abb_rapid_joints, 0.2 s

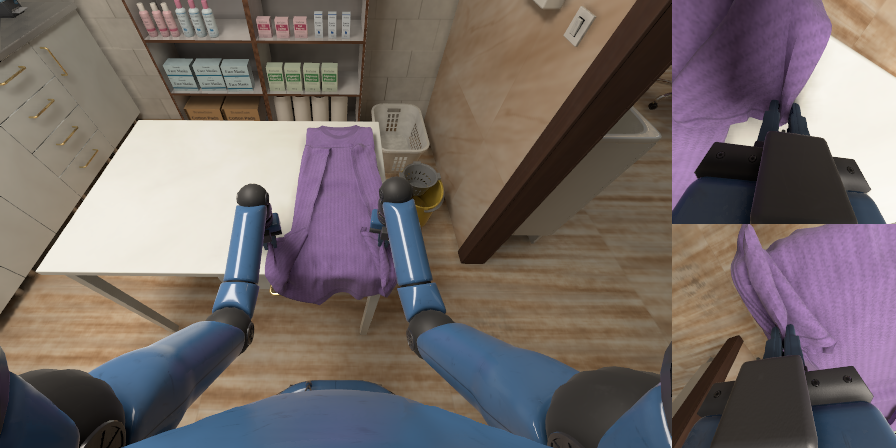R joints -9 20 90 0 -110 -161, 547 -145 855, 0 -1 -100, 18 98 -1, 8. L joints -1 21 81 0 -102 -165, 565 208 815, 1 0 -100, -24 97 0, 17. Torso joints 667. Base. Head 0 55. Camera 102 0 1582, 57 0 -82, 0 -100 0
T_ROB_R: MoveAbsJ [-8.8,20.4,89.6,-0.4,-110.0,-160.7], vmax, fine, tool0;
T_ROB_R: g_MoveTo 7.6;
T_ROB_L: MoveAbsJ [-1.0,21.1,81.2,-0.1,-101.9,-165.0], vmax, fine, tool0;
T_ROB_L: g_MoveTo 16.9;
Set_torso [667.1];
Set_base [0.0,0.0,0.0];
Set_head [-0.1,55.0];

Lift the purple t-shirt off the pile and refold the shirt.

T_ROB_R: MoveAbsJ [-8.8,20.5,89.4,-0.4,-109.9,-160.7], vmax, fine, tool0;
T_ROB_R: g_MoveTo 8.7;
T_ROB_L: MoveAbsJ [-1.0,21.1,80.9,-0.2,-101.8,-165.0], vmax, fine, tool0;
T_ROB_L: g_MoveTo 9.0;
Set_base [-0.2,0.0,0.0];
